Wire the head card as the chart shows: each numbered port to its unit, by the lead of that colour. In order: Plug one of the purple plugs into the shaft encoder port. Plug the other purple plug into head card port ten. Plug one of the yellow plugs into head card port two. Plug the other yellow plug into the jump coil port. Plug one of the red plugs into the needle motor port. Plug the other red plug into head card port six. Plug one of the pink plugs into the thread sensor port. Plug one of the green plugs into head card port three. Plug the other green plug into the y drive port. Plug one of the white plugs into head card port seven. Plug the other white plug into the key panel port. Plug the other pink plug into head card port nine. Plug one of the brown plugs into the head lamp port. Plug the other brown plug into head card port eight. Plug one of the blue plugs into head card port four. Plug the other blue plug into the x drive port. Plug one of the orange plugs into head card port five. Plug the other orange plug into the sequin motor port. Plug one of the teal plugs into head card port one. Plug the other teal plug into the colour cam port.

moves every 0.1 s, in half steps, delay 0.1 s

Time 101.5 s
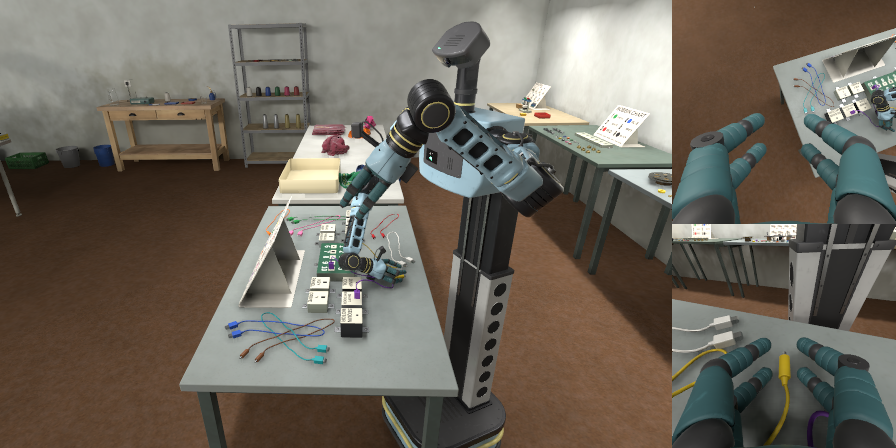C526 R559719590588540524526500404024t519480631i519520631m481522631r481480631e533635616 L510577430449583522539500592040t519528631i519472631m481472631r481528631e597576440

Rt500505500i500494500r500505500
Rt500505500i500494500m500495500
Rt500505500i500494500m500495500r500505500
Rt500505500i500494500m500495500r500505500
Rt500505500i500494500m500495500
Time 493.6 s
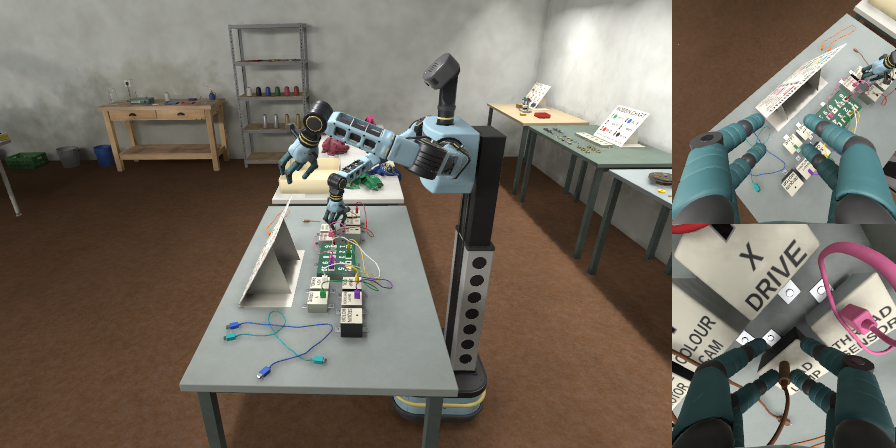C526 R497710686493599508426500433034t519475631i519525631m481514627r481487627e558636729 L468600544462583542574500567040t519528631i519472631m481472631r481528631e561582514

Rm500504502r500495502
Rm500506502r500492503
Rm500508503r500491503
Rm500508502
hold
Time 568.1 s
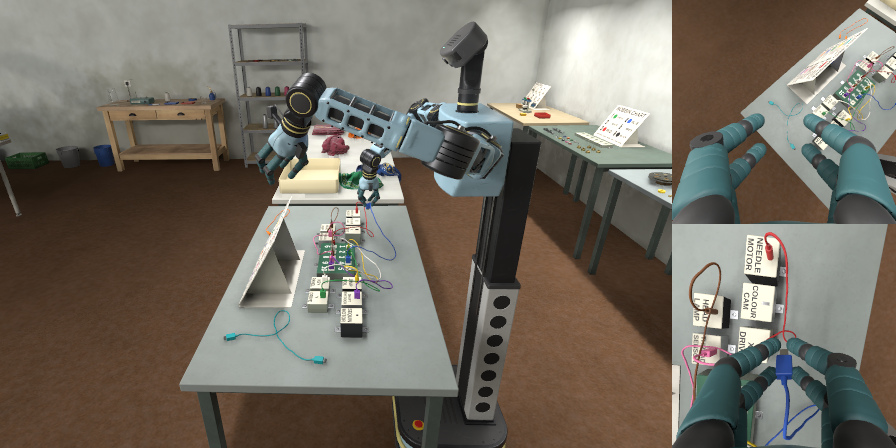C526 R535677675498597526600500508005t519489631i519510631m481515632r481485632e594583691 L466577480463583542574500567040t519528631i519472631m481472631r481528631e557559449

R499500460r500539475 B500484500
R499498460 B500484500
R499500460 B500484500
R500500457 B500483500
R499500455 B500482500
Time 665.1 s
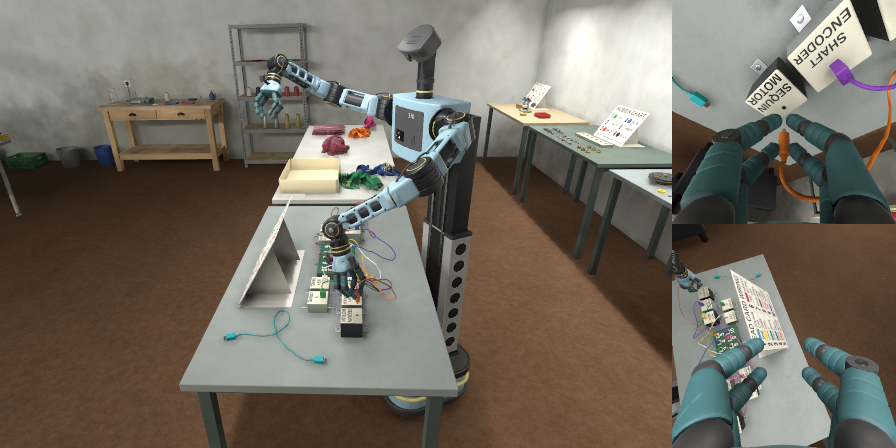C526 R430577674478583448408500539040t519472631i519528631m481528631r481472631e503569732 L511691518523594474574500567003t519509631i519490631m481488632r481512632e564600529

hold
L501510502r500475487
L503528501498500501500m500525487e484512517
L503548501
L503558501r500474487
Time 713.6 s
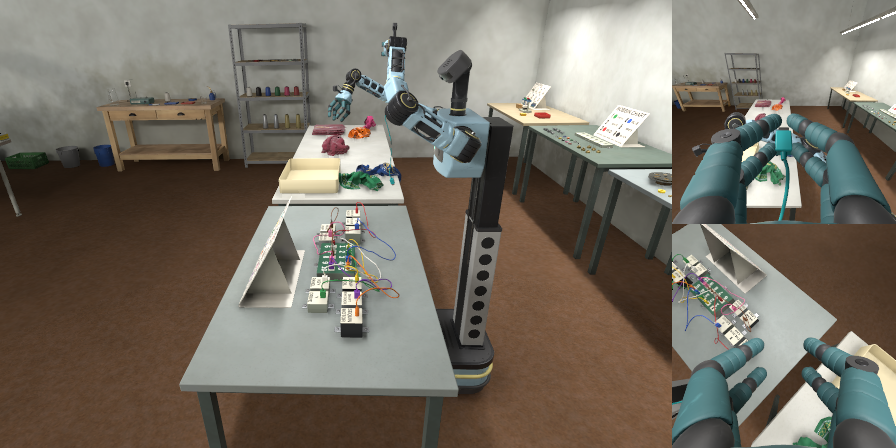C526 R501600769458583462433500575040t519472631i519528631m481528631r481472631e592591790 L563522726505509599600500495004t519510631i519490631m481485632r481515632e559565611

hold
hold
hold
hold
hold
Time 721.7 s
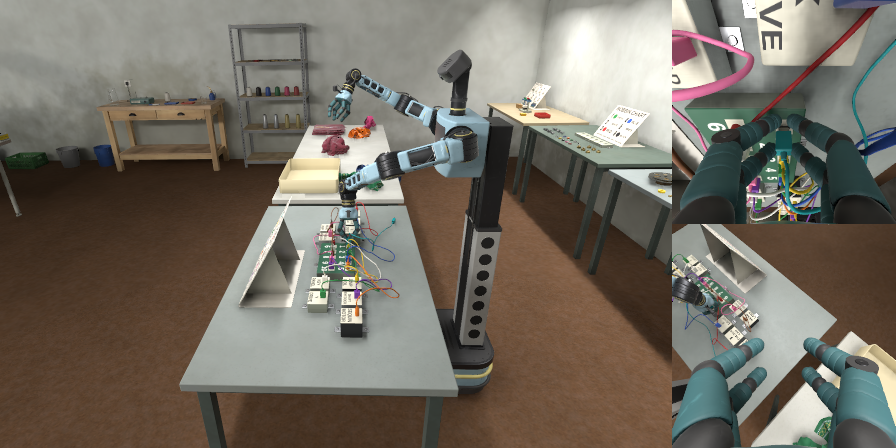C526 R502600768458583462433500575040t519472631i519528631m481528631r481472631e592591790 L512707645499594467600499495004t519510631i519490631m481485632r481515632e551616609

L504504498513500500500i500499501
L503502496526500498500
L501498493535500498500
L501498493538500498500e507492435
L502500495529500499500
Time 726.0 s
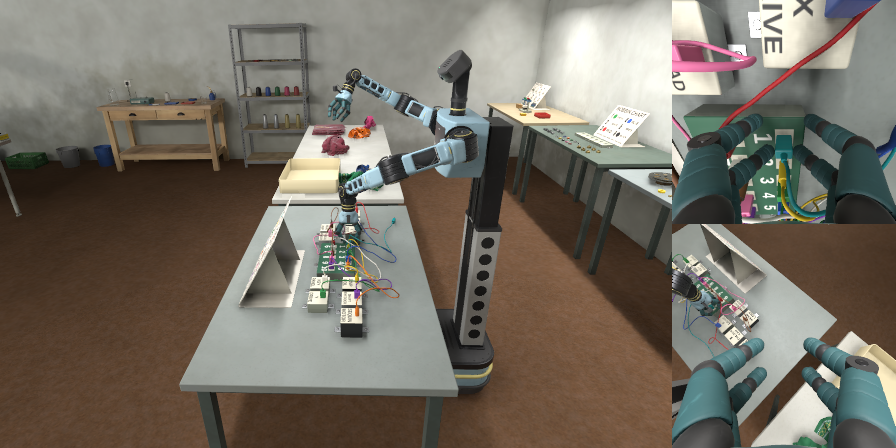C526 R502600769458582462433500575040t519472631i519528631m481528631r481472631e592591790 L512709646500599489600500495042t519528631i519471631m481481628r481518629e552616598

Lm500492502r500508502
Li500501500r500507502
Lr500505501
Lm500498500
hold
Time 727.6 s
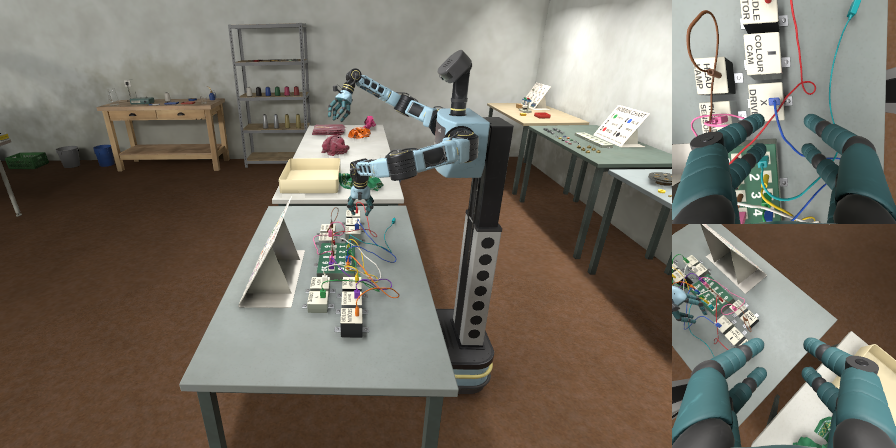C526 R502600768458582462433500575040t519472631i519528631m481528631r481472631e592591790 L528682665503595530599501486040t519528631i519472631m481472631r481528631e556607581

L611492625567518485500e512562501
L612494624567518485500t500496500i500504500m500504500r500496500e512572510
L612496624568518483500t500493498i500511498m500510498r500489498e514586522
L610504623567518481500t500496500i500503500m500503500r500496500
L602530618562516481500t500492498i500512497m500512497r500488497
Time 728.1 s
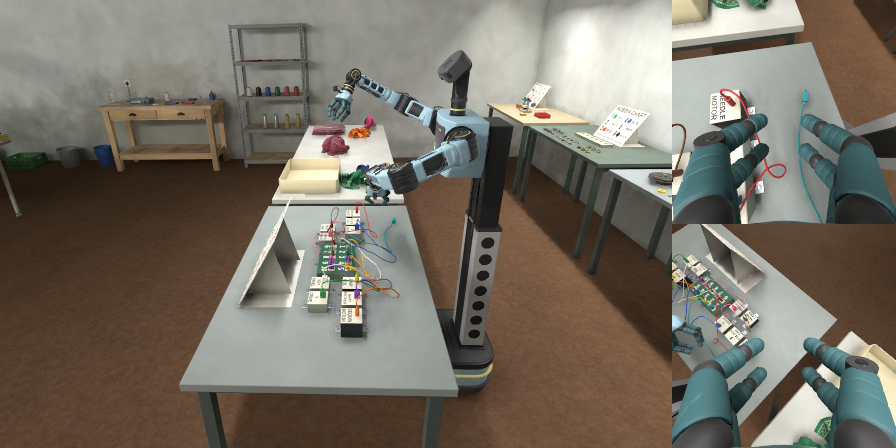C526 R502600769458583462433500575040t519472631i519528631m481528631r481472631e592591790 L550680691519572567596500474030t519524631i519477631m481477630r481523631e558619582

L596560610556514482500t500501501i500498501m500498501r500502501
L583598594549510486500
L568624577541508488500
L555626557531504490500
L542608541523502492500i500498500
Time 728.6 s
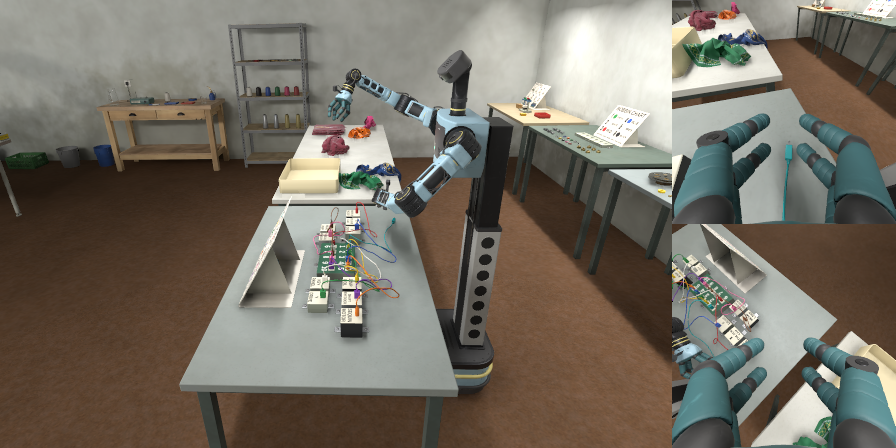C526 R501600769458583462433500575040t519472631i519528631m481528631r481472631e592591790 L567695713533542585593500464030t519524631i519477631m481477631r481523631e568645594

L528570524r500501500
L515536512
hold
hold
hold
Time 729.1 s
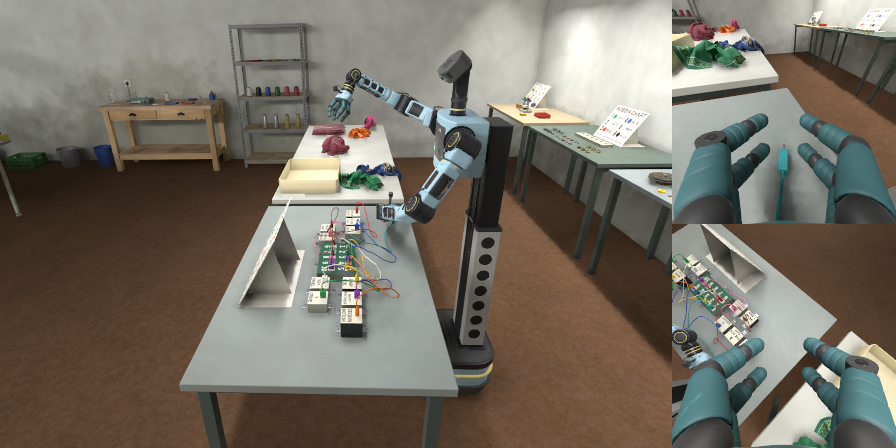C526 R501600769458583462433500575040t519472631i519528631m481528631r481472631e592591790 L571707717534534588593500463032t519524631i519476631m481476631r481524631e579657604

hold
L501528497500504500500
L499552498500506500500
L500562500500506500500
L502552499
L504536498
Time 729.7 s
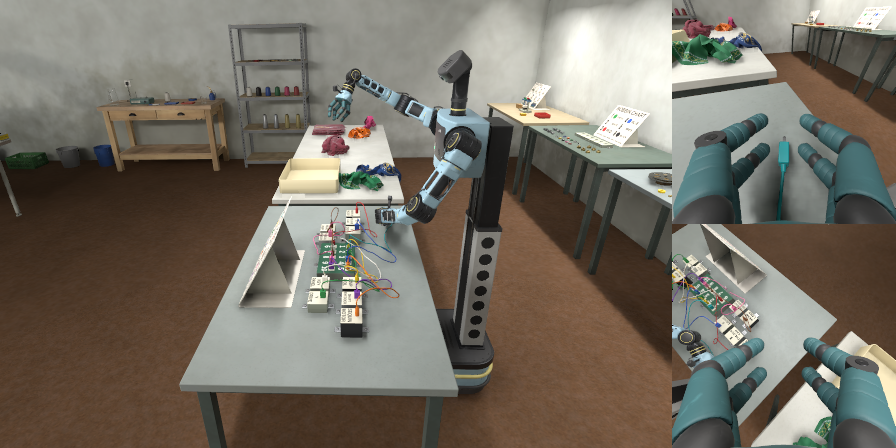C526 R502600769458583462433500575040t519472631i519528631m481528631r481472631e592591790 L571713717536534587592500461032t519524631i519476631m481476631r481524631e581659608

L501522497
hold
L501504497500500500500
hold
hold
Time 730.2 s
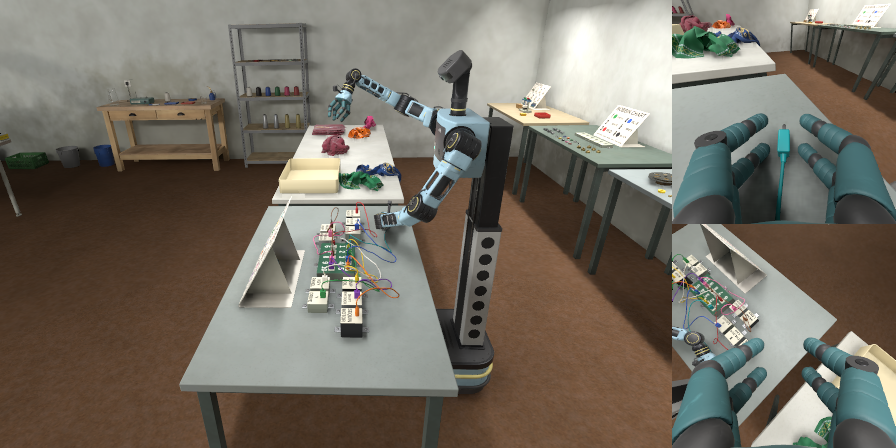C526 R502600769458583462433500575040t519472631i519528631m481528631r481472631e592591790 L571718717537534586592500461032t519524631i519476631m481476631r481524631e583660612

hold
Lt500494500i500505500m500505500r500494500
hold
Lt500494500i500505500m500505500
Lt500494500i500505500m500505500r500494500
Lt500494500i500505500m500505500r500494500
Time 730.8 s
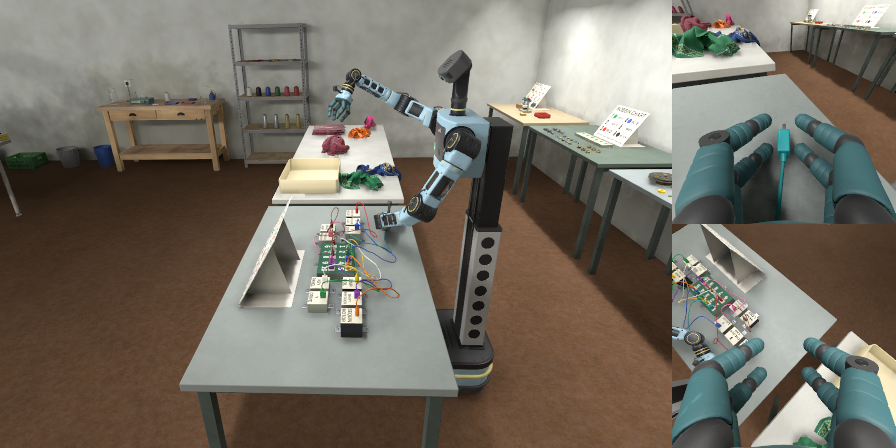C526 R501600769458583462433500575040t519472631i519528631m481528631r481472631e592591790 L571718717537534586592500461022t519518631i519480631m481481631r481519631e583660612

Lt500494500i500505500m500505500r500494500
Lt500494500i500505500m500505500r500494500
Lt500494500i500505500m500505500r500494500
Lt500494500i500505500m500500499r500499500
Lt500495500i500505500m500500499r500500499
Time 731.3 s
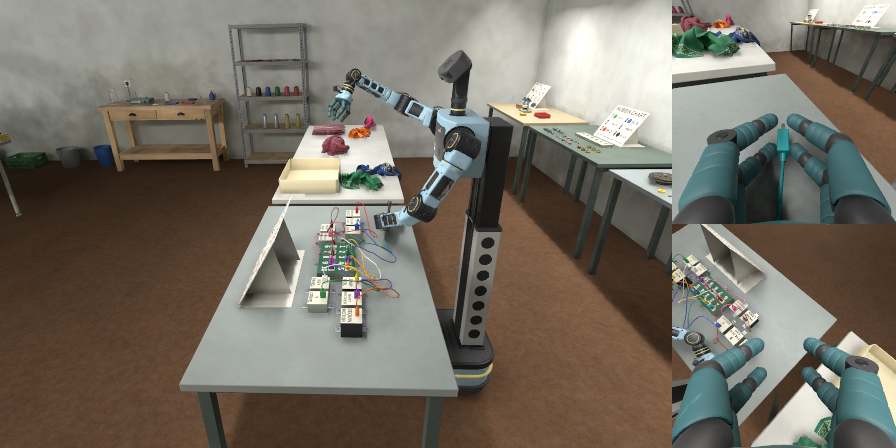C526 R501600769458583462433500575040t519472631i519528631m481528631r481472631e592591790 L571718717537534586592500461007t519509631i519487631m481486632r481513632e583660612

Lt500502500i500502500m500505500r500497499
Lm500507500r500495499
Lm500508500r500495499
L502494499m500508499r500494499e490494498
L502486499m500508498r500493498
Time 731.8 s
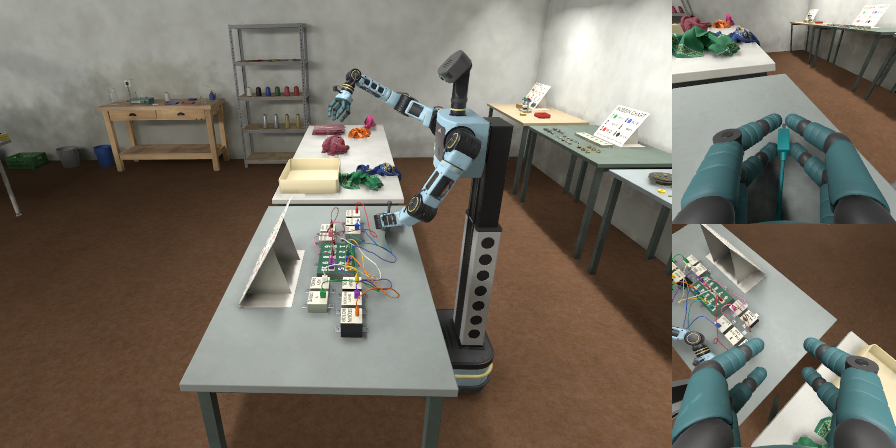C526 R501600769458583462433500575040t519472631i519528631m481528631r481472631e592591790 L571718717537534586592500461003t519509631i519490631m481487633r481513632e583660612

L504474498m500508497r500492497
L501460497m500509497
L501448497m500509496r500491496
L503440496r500490496
L504452498m500510496
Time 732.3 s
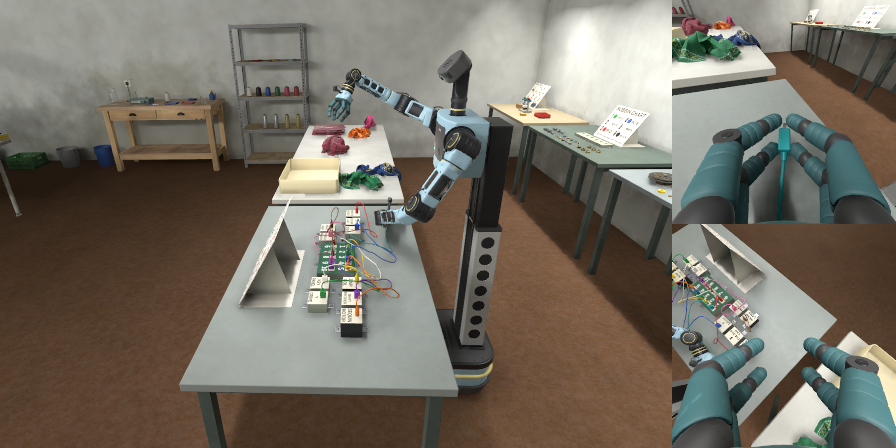C526 R501600769458582462433500575040t519472631i519528631m481528631r481472631e592591790 L571713717537534586592500461003t519510631i519490631m481488633r481513632e580658608

Lm500510496r500489496
Lm500511495r500488495
hold
Lm500512495r500487495
Lm500512495r500487495
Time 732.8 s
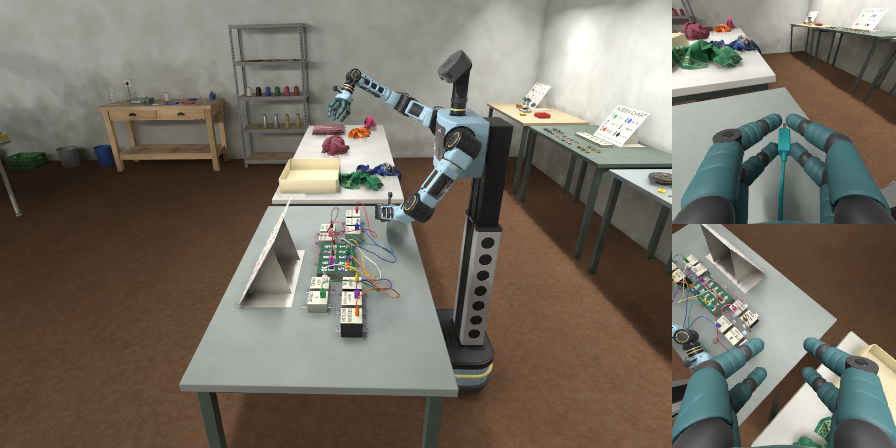C526 R501600769458583462433500575040t519472631i519528631m481528631r481472631e592591790 L571707717537534586592500461003t519510631i519490631m481488632r481513632e579657605

Lm500513494r500486494
L501496497501502502500
L495480494501508511500r500485494
L488460490500518522500m500514494
L481440485501530536500m500515493r500484493
L478428484500540547500
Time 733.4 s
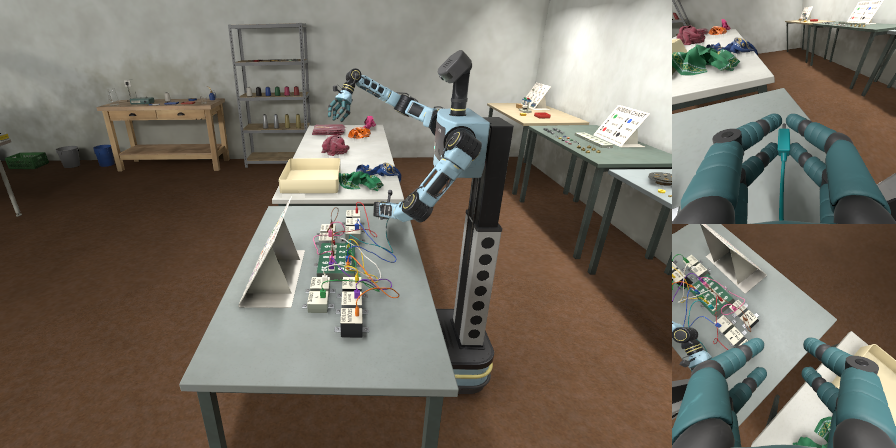C526 R502600769458582462433500575040t519472631i519528631m481528631r481472631e592591790 L570703716539537584589506456003t519510631i519490631m481488632r481513632e577656604

L476426485497544556500r500483493e430432500
L479430486495546559500m500516493
L482434487491546561500r500482492
L484438486490546562500r500481492
L483444484487544561500m500517492
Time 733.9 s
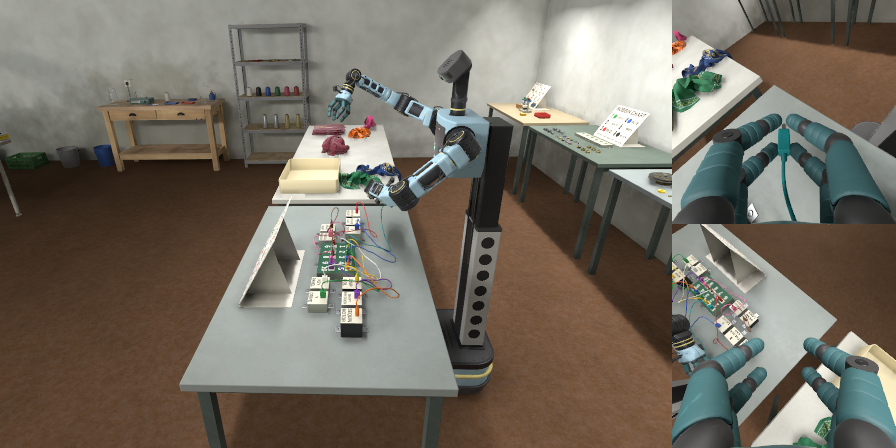C526 R501600769458583462433500575040t519472631i519528631m481528631r481472631e592591790 L565690713545556570563535431004t519510631i519490631m481488632r481513632e564643603

L480448483483542563500m500518492r500481491
L475456482481538562500r500480491
L469460480477534564500e459412526
L462470479475530565500m500519491r500479490
L456476476472528567500
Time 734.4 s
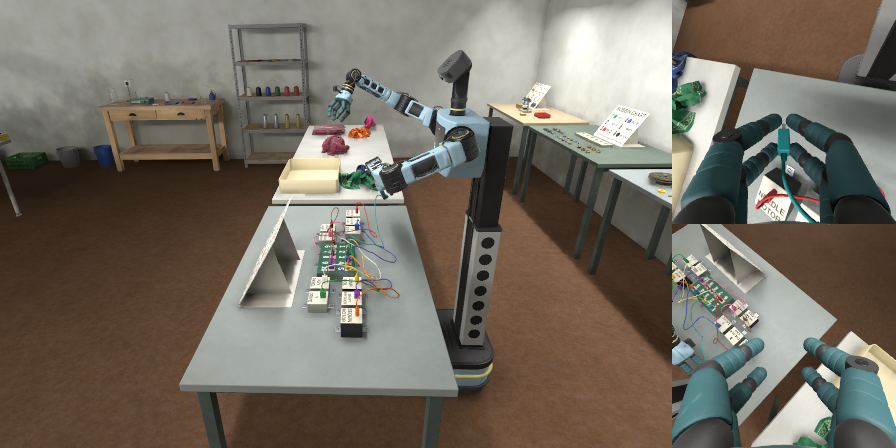C526 R501600769458583462433500575040t519472631i519528631m481528631r481472631e592591790 L560681710531581550523544413004t519510631i519490631m481488632r481512632e554627607

L450486474469524566500m500520491r500478490
L444496471466518565500
L436510468465514566500r500478489
L427522464463508567500m500521490r500477489
L416538460459502564500m500522490e499462559
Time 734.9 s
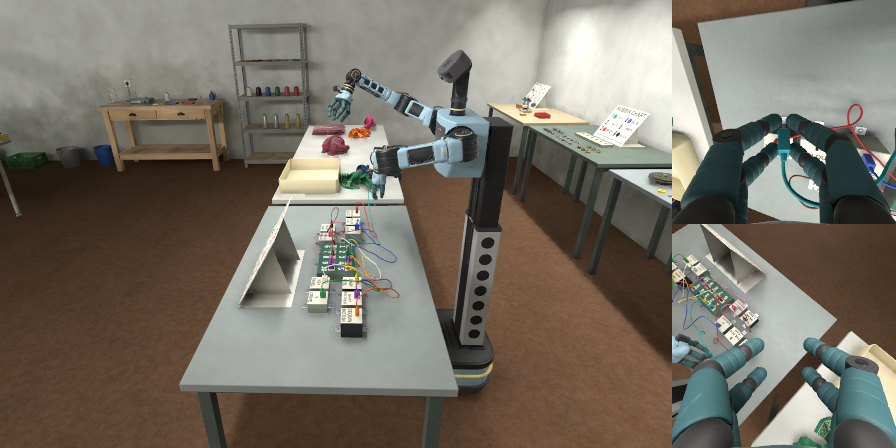C526 R501600769458583462433500575040t519472631i519528631m481528631r481472631e592591790 L548680704495596527492526404004t519510631i519490631m481488632r481512632e550612613

L411552459461494559500r500477488
L415556463468488542500r500476488
L428552470479484525500m500523489
L455536478489486510500r500476487
Lm500524489r500475487
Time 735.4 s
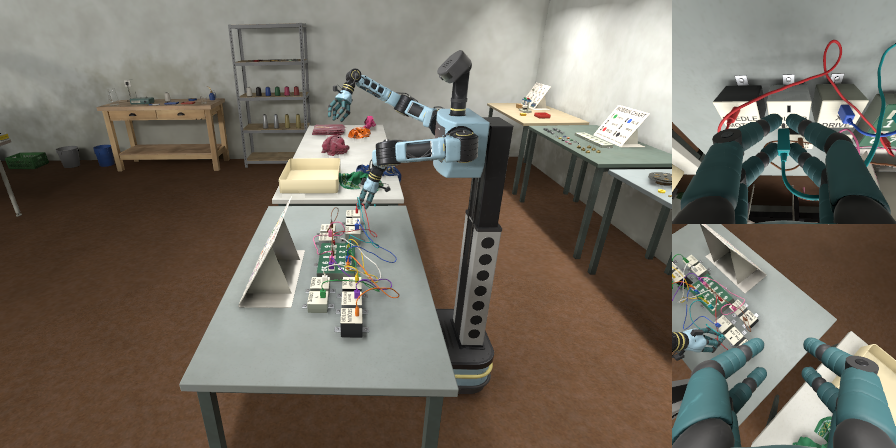C526 R501600769458583462433500575040t519472631i519528631m481528631r481472631e592591790 L530690696464593504492501400004t519510631i519490631m481488632r481512632e550609623

Lm500524488
Lm500525488r500475487
Lm500525487r500474486
Lm500526487
hold
L501502497m500526486r500473485
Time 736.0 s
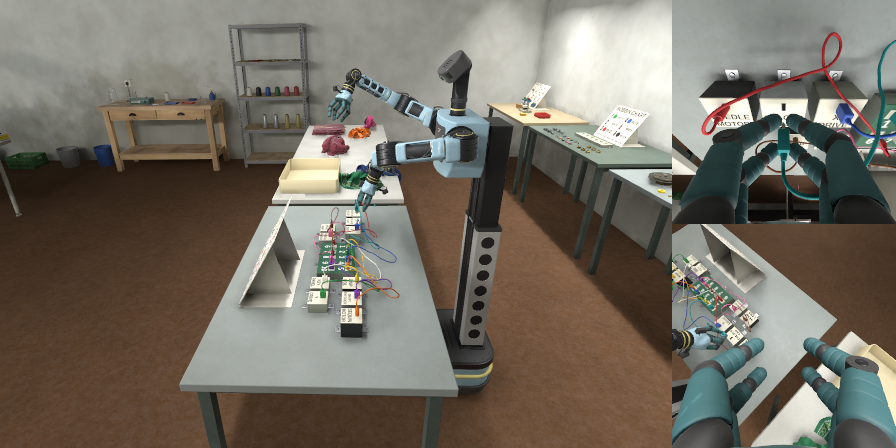C526 R502600769458582462433500575040t519472631i519528631m481528631r481472631e592591790 L528692695463593502495500400004t519510631i519490631m481488632r481512632e550610624

L499518498m500527486
L499536498501498502500
L500552500r500472485
L500554500m500528485r500472484
L502542499
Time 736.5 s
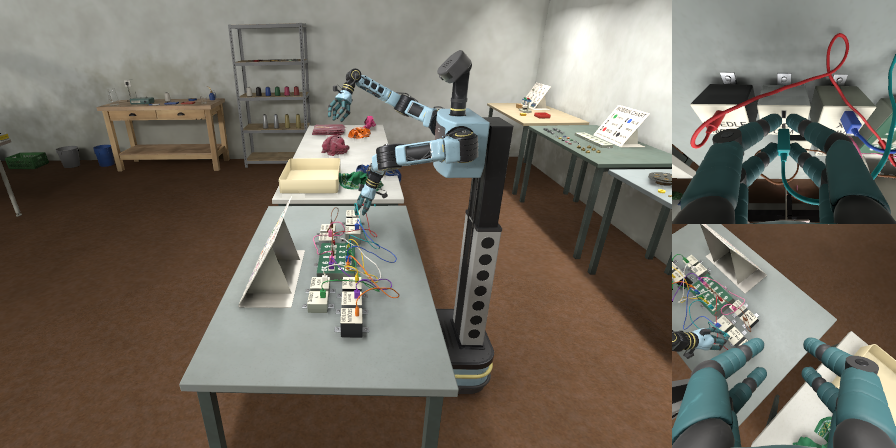C526 R501600769458583462433500575040t519472631i519528631m481528631r481472631e592591790 L528698696463593501496500400004t519510631i519490631m481488632r481512632e551613625

L501528497
L504516498m500529484r500471483
L503510496
L504506498
L504506498499500498500m500530483r500470482
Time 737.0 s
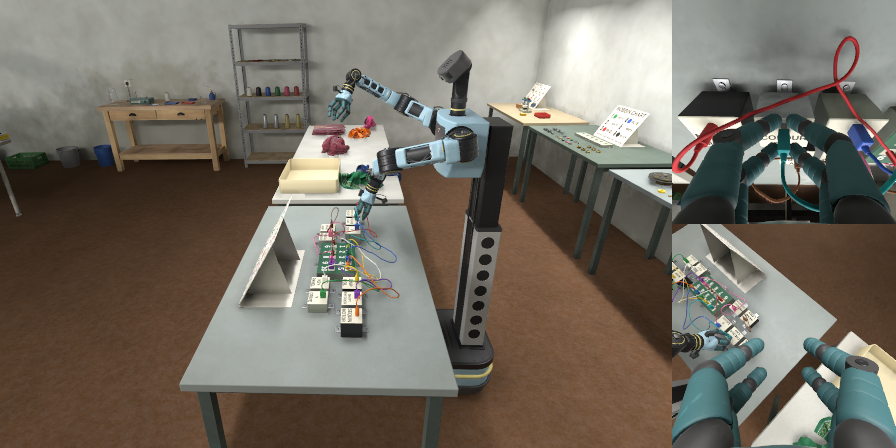C526 R502600768458583462433500575040t519472631i519528631m481528631r481472631e592591790 L528703695462593502496500400004t519510631i519490631m481488632r481512632e552617626

L502502499499500485500
L501500497498500470500
L499498498497500456500m500531483
L499498498498500454500m500531482r500469481
L504500498499500464500e505508509
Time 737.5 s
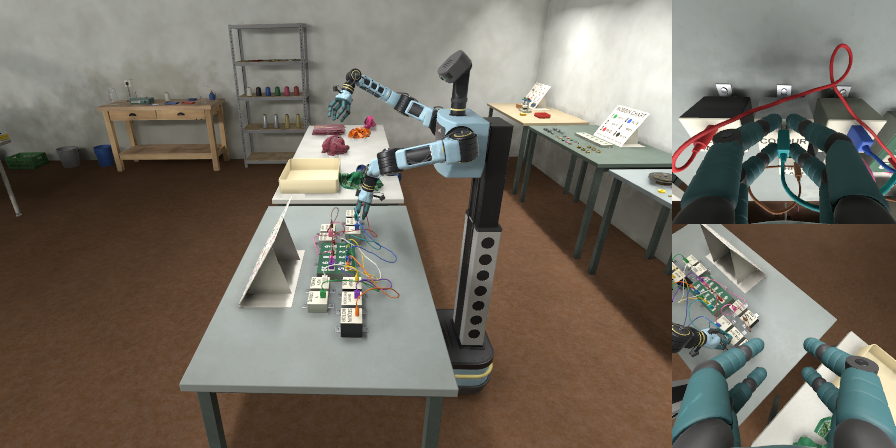C526 R501600769458583462433500575040t519472631i519528631m481528631r481472631e592591790 L527703696477597500496499400004t519510631i519490631m481488632r481512632e552618626

L505502497m500532481
hold
Lr500468481
Lm500533480r500468480
hold
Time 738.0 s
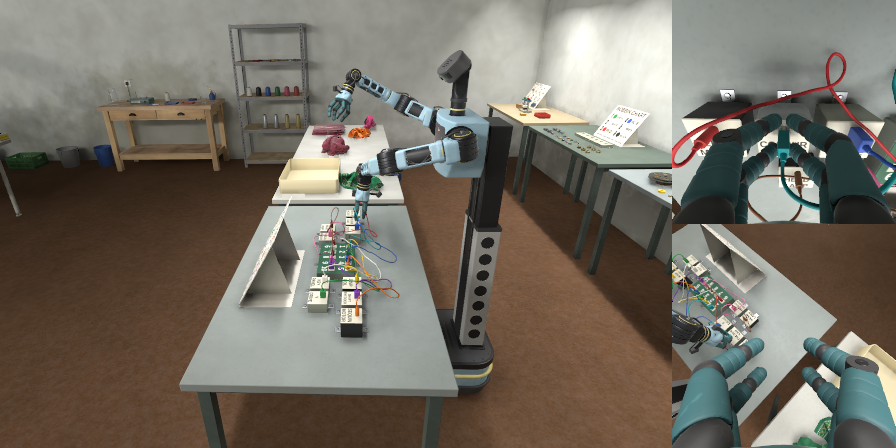C526 R501600769458583462433500575040t519472631i519528631m481528631r481472631e592591790 L527702696488599500496500400004t519510631i519490631m481488632r481511632e553618627

L510506497
L514510497m500534480r500467480
L516514496m500534479r500467479
L514518497
L514522497
L512526498m500535478r500466479
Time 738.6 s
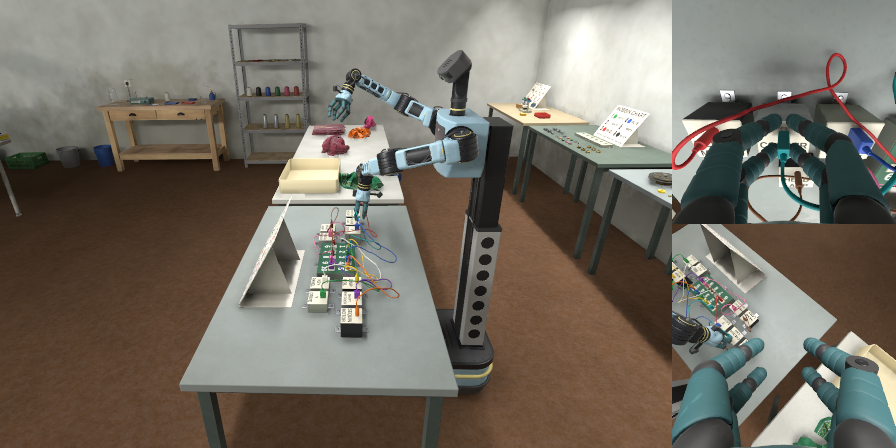C526 R502600768458583462433500575040t519472631i519528631m481528631r481472631e592591790 L527703696487599500496500400004t519510631i519490631m481488632r481511631e553618627

L513526495
L513526495m500535478
Lr500465479
Lr500465478
Lm500536478
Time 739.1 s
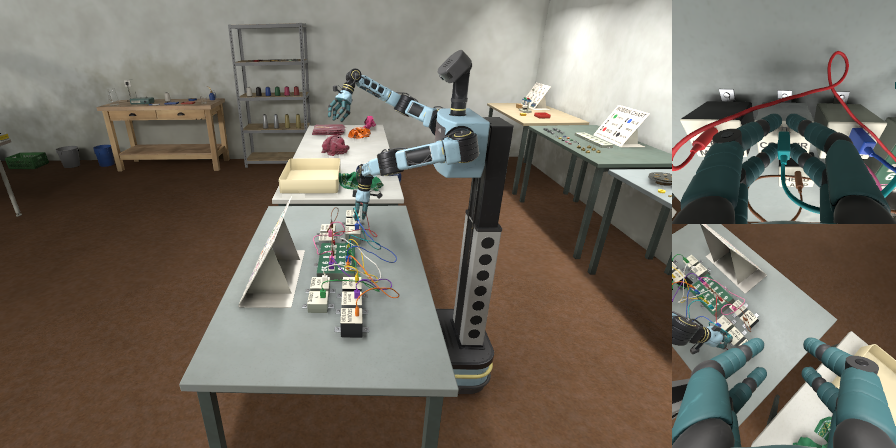C526 R502600768458583462433500575040t519472631i519528631m481528631r481472631e592591790 L527703696486599501496500400004t519510631i519490631m481489631r481512631e553618627

Lr500464478
hold
L512520496
L510518497
hold
L512520496r500464479
L513520495
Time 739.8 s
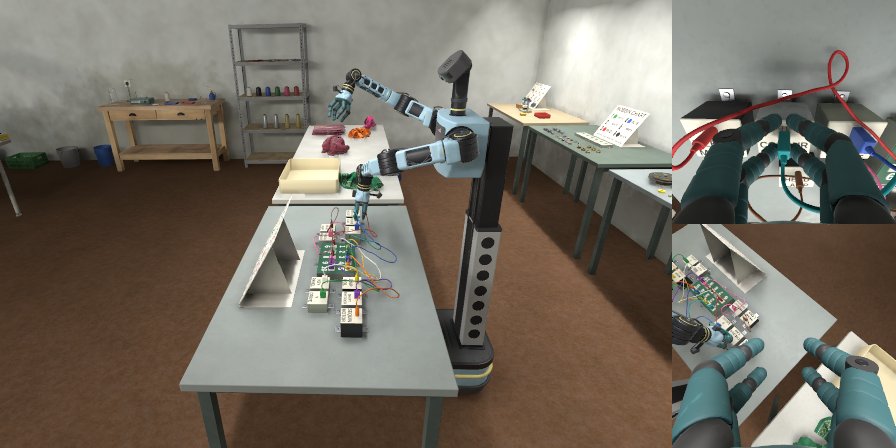C526 R502600768458583462433500575040t519472631i519528631m481528631r481472631e592591790 L527703696486599500496500400004t519510631i519490631m481489631r481512631e553619627

L518520495
L521520496m500535478
L522520495
Lr500464479
Lr500464478
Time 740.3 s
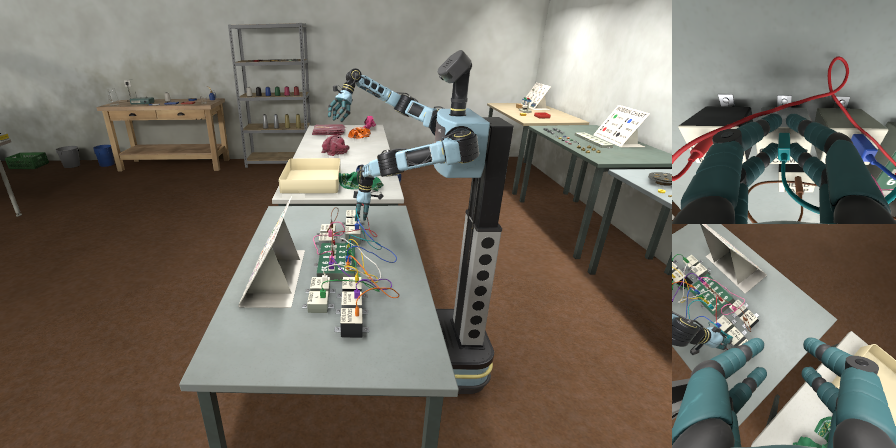C526 R502600769458582462433500575040t519472631i519528631m481528631r481472631e592591790 L529705696487599500496500400004t519510631i519490631m481489631r481512632e553619627

L507510496
L505512497
hold
hold
hold
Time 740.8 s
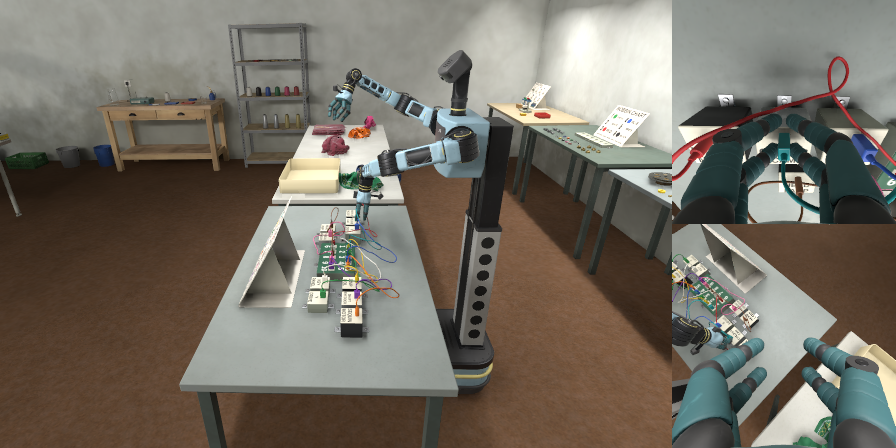C526 R502600768458582462433500575040t519472631i519528631m481528631r481472631e592591790 L529705696487599500496500400004t519510631i519490631m481489631r481512632e553619627

hold
L505504497r500464477
L505498497
L505496497
L505496497
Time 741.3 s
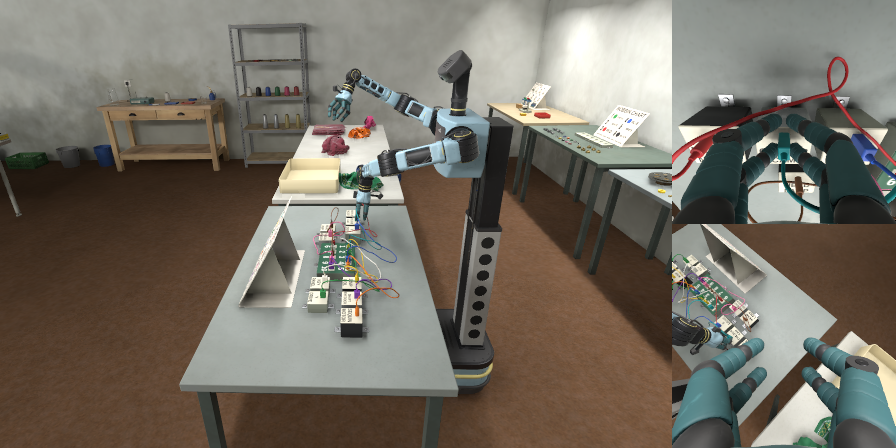C526 R501600769458583462433500575040t519472631i519528631m481528631r481472631e592591790 L528704696488599500496500400004t519510631i519490631m481489631r481512632e553619627

L505496497
hold
L505502497
L505506497t500506500i500495500m500531480r500469479
Lt500515500i500485500m500521484r500478483
Lm500518485r500481484
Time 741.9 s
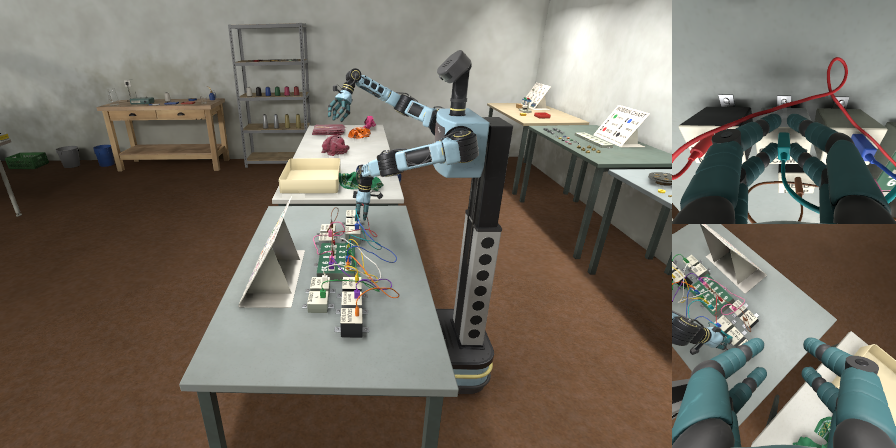C526 R501600769458582462433500575040t519472631i519528631m481528631r481472631e592591790 L528704695489599500496500400008t519512631i519488631m481488631r481512631e553619627

Lm500516486r500484486
Lm500514489r500486489
Lm500512492r500488492
Lm500510494r500490494
Lm500508496r500492496
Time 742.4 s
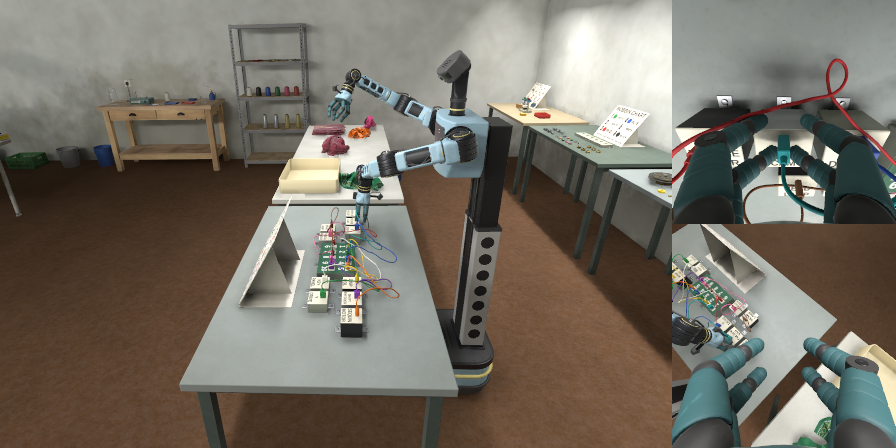C526 R501600769458583462433500575040t519472631i519528631m481528631r481472631e592591790 L528706695489599500496500400033t519525631i519475631m481487626r481512627e553620627

Lm500506497r500494497
Lm500504499r500496499
Lm500502500r500498500
Lm500500501r500500501
Lm500498502r500502501
Lm500496502r500504502
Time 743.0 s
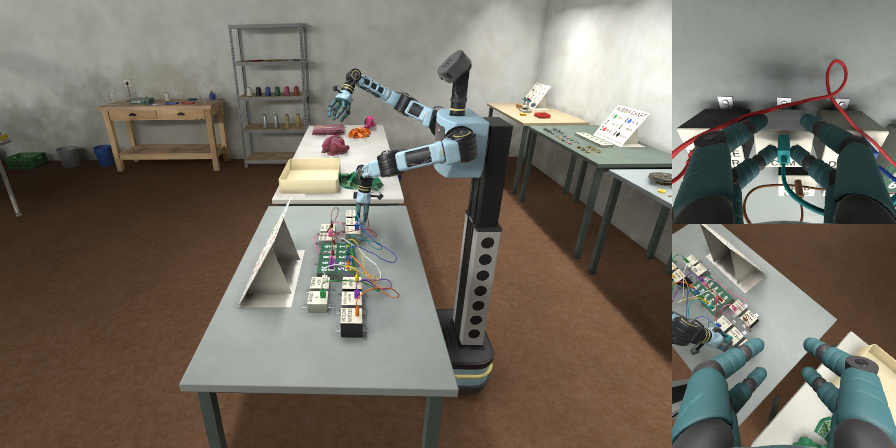C526 R501600769458583462433500575040t519472631i519528631m481528631r481472631e592591790 L529705695489599500496500400033t519525631i519475631m481486628r481514628e553620627

Lm500495502r500506502
Lm500492502r500508502
Lm500492502r500508502
hold
hold
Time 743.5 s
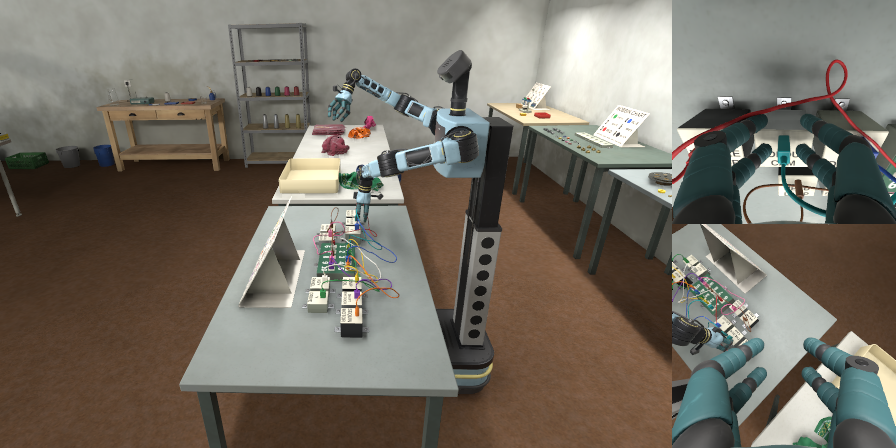C526 R501600769458583462433500575040t519472631i519528631m481528631r481472631e592591790 L529705695489599500496500400033t519525631i519475631m481478630r481522630e553620627

hold
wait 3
L501468497
L501434497501500497500
L499386494501498488500e482444482
L497354490500496482500e483432475
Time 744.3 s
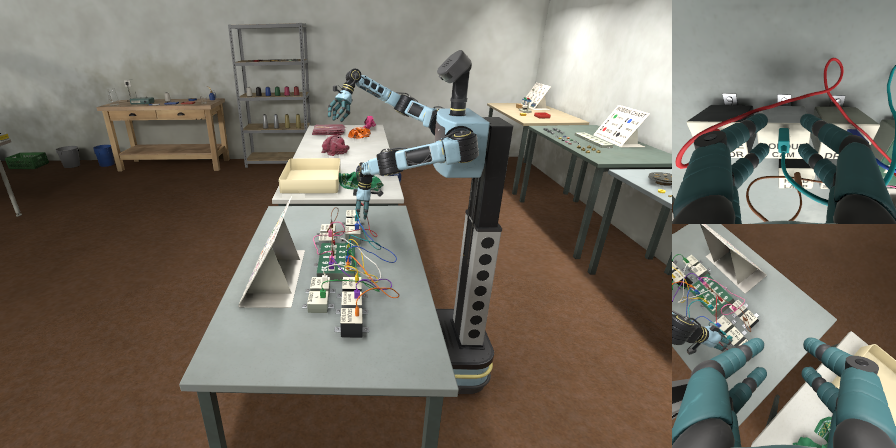C526 R501600769458582462433500575040t519472631i519528631m481528631r481472631e592591790 L529699695490599500496500400033t519525631i519475631m481476631r481524631e552618626

L493332479500490478500e483424468
L490326469501484479500e486426464
L489326461500478482500e490426460
L488328455500474487500e496426457
L484332448500468487500e500428457
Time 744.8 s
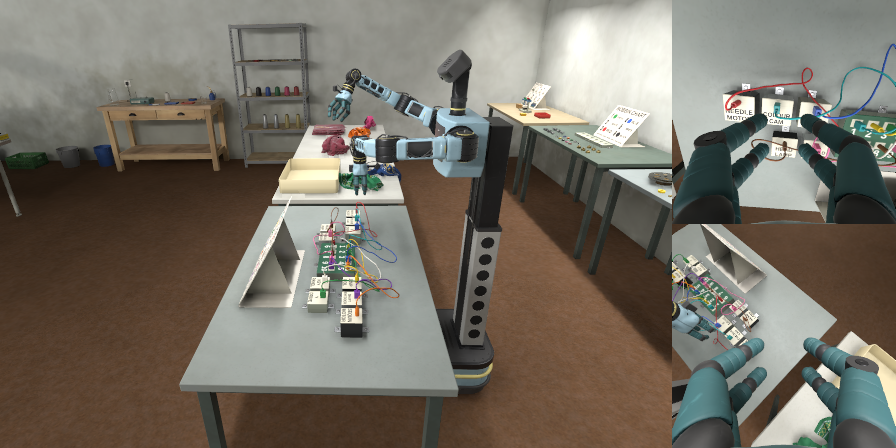C526 R501600769458582462433500575040t519472631i519528631m481528631r481472631e592591790 L527666691502600501505501400033t519525631i519475631m481475631r481524631e549603618

L482340440500464487500
L473366419502448483500
L465398399504434482500
L457438378506420481500
L452468369509414482500e520500395
